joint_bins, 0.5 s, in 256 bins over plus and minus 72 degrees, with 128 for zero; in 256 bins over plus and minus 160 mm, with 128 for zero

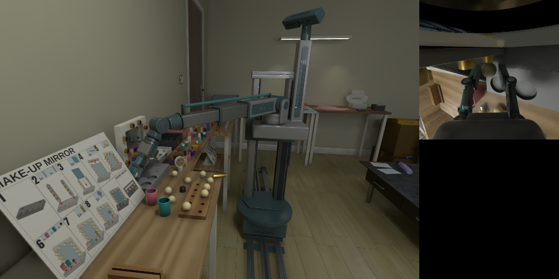R joints 40 89 193 207 4 -54 53, 813 -631 77, 47 -33 -82, -87 0 -50, 37. Torso joints 573. Base. Camera 1605 -190 492, -94 -15 -29, -16 99 1

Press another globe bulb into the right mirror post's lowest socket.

128 129 124 124 128 127 128 97 128 128 128 128
